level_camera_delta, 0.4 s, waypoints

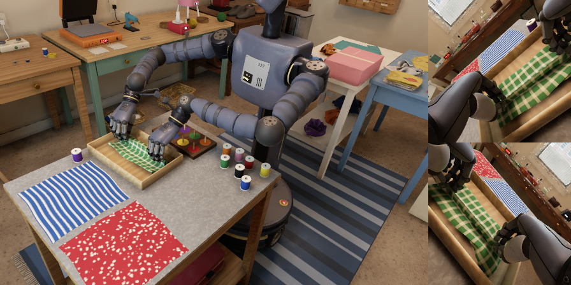R -293 710 971, -5 99 -14, -30 -15 -94, 0, tips 16 44 122, 21 59 125, 4 58 124, -13 57 122, -28 60 109. L -158 708 866, -11 99 -11, 70 15 70, 0, tips 16 -42 123, 21 -57 125, 4 -56 125, -13 -55 122, -28 -56 110. Base. Camera 1525, 4 59 81, 100 -7 0

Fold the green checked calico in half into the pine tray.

R502495507500500500524t499483503i500507501m500508502r500509500l500508500 L505496504500500500524t499515502i500491501m500490501r500489500l500488500 B500500500
